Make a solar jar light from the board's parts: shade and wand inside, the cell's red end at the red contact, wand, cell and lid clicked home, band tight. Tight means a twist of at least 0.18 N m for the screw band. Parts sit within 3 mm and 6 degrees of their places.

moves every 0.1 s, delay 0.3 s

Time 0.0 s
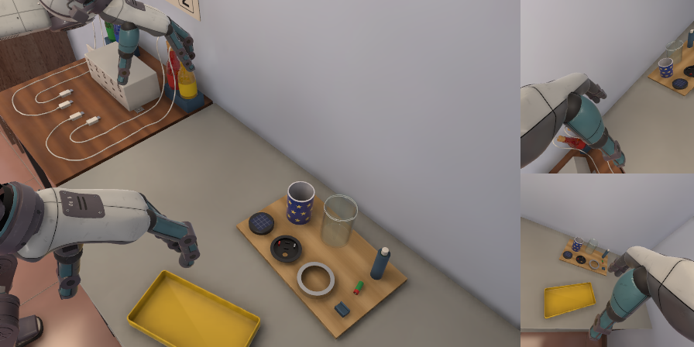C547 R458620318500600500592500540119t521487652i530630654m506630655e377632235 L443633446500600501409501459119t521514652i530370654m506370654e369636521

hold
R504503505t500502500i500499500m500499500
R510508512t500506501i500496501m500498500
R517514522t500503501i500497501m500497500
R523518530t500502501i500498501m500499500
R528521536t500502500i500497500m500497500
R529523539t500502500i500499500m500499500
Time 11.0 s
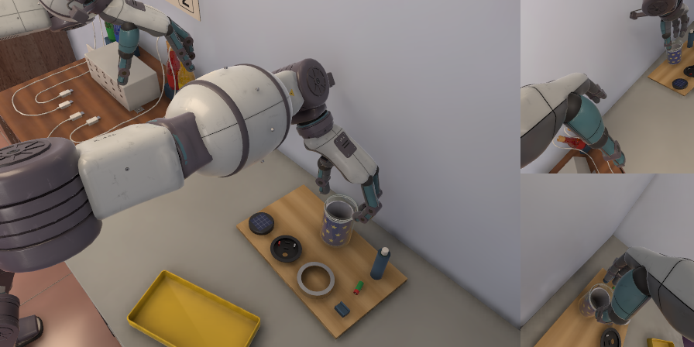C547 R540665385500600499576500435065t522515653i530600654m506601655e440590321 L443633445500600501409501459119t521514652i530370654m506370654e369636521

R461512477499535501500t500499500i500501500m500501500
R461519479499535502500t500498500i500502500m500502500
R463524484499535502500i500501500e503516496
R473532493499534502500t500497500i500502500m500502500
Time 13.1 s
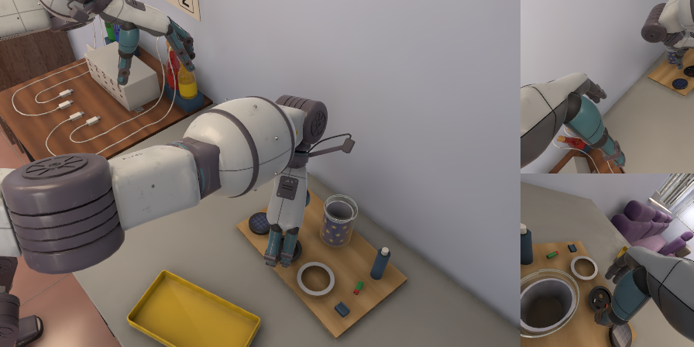C547 R514687374500600500471500404074t521511653i530605654m505605655e443602327 L443633446500600501409501459119t521514652i530370654m506370654e369636521

R500506500
R500506500
R500506500
R500506500
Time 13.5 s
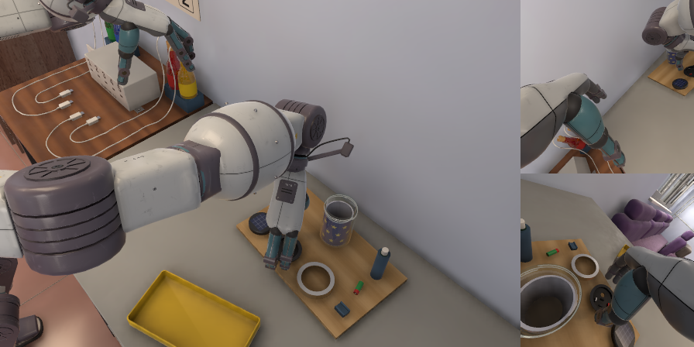C547 R514689374500600500471500404074t521511653i530605654m505605655e443603327 L443633446500600501409501459119t521514652i530370654m506370654e369636521

R500505500
R500504500
R500503500
R500503500
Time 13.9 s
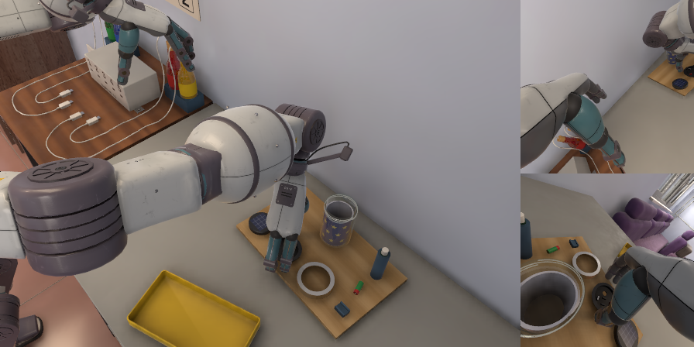C547 R514692374500600500471500404074t521511653i530605654m505605655e443604327 L443633446500600501409501459119t521514652i530370654m506370654e369636521

R500503500
R500504500
R500500500
hold
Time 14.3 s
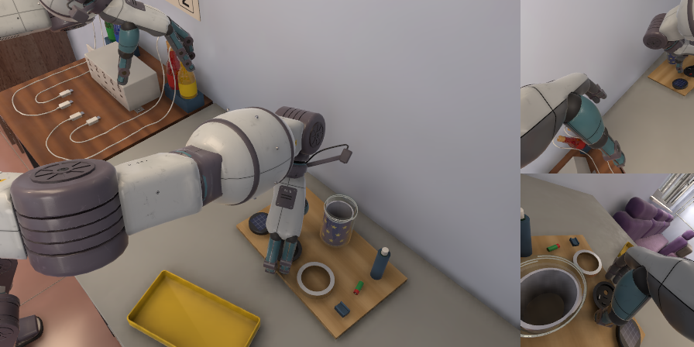C547 R514693374500600500471500404074t521511653i530605654m505605654e444605328 L443633446500600501409501459119t521514652i530370654m506370654e369636521

hold
hold
hold
hold
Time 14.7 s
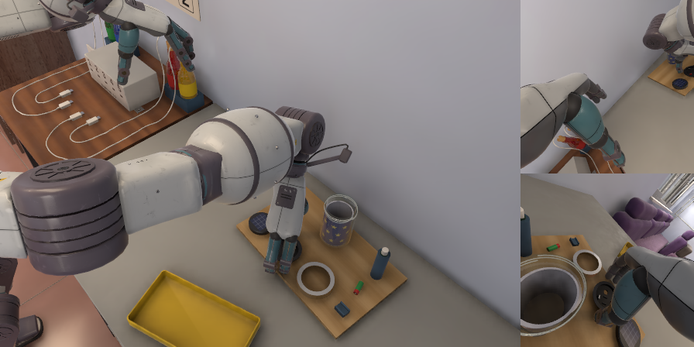C547 R514693374500600500471500404074t521511653i530605654m506606654e444605328 L443633446500600501409501459119t521514652i530370654m506370654e369636521

hold
R500501500t500502500i500498500m500498500
Rt500505500i500495500m500495500
Ri500495500
Rt500505500i500495500m500495500
Rt500504500i500495500m500495500
Rt500504500i500495500m500495500
Rt500499500i499500500m500495500
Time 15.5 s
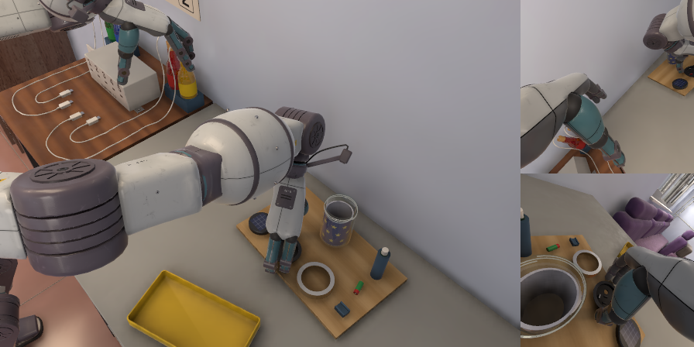C547 R513693374500600500471500404067t522514653i530601654m506603654e444605328 L443633446501600501409501459119t521514652i530370654m506370654e369636521

Ri500501500m500495500
Rm500499500
Rt500503500i500498500
Rt500504500
